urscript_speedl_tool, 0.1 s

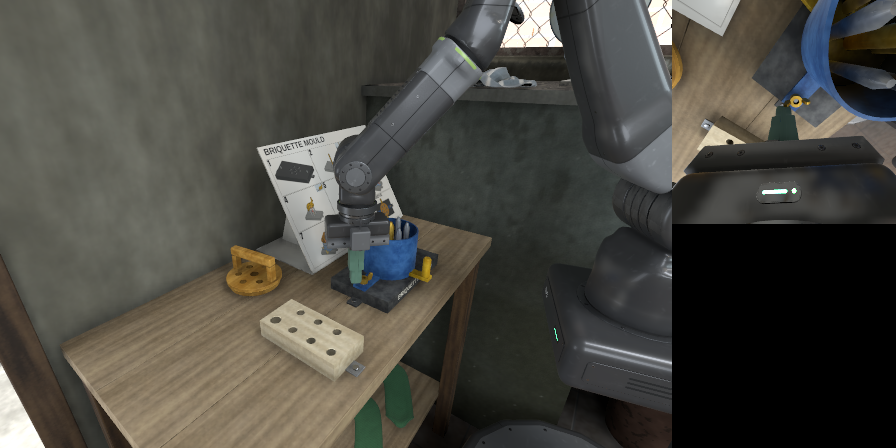R 36 360 568, 0 100 0, 99 0 13, 0. Camera 418, 0 41 91, 100 0 0

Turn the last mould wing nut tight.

speedl(in_tool([0.102, 0.031, -0.003, 0.00, 0.00, 0.00]), a=5)
rq_move(255)
